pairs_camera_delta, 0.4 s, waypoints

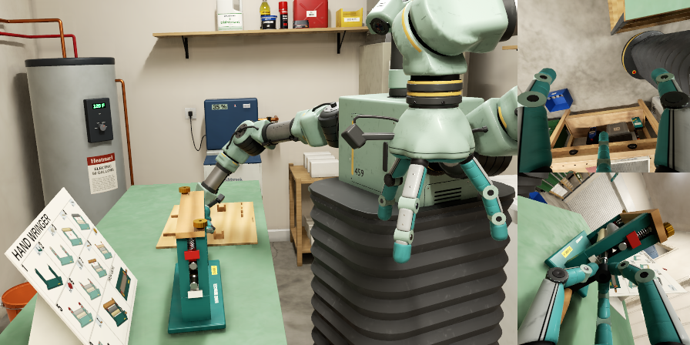R -177 154 1330, 11 22 -97, -89 -41 -19, 16, tips 0 -17 145, 14 7 146, -13 7 146. L 205 69 579, 3 97 22, -39 -19 90, 142, tips 0 82 147, 71 -41 147, -71 -41 147. Base. Camera 539, -3 -97 -22

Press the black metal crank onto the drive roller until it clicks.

R: position x=+1 y=+2 z=-12 grip=+5 thumb thumb_x=+0 thumb_y=+28 thumb_z=-19 index index_x=-31 index_y=-21 index_z=-26 middle middle_x=+29 middle_y=-22 middle_z=-26 | L: position x=+0 y=+0 z=+0 | base forward=+0 left=+0 turn_left=+0.0
